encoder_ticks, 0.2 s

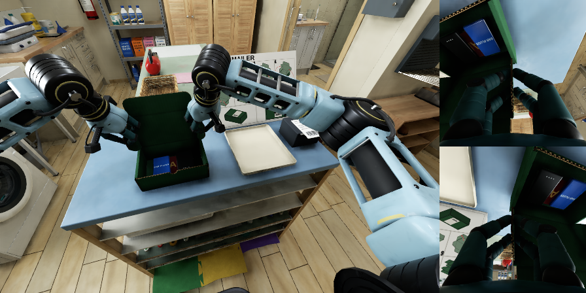R joints 91 30 -74 96 -108 91 136, 557 -71 1035, 43 9 -90, -29 96 -4, 0, tips 18 -7 130, 19 7 130, -19 8 131, -19 -6 130. L joints 91 43 -74 101 -104 88 129, 559 145 1036, 42 -10 -90, 30 95 4, 0, tips 19 5 130, 19 -8 130, -19 -7 131, -19 7 131. Torso joints 646. Base. Camera 133 -20 1350, 69 -18 -70, -25 -97 0
3084,2388,1208,3146,818,3080,3599,0,18,-7,130,19,7,130,-19,8,131,-19,-6,130,3085,2532,1211,3200,861,3054,3515,0,19,5,130,19,-8,130,-19,-7,131,-19,7,131,646,0,0,2048

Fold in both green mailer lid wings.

3094,2329,1187,3142,755,3139,3864,0,18,5,125,19,-10,121,-19,-10,121,-19,10,121,3104,2483,1178,3216,798,3103,3796,1,19,-5,125,19,8,122,-19,10,121,-19,-10,122,646,0,0,2048
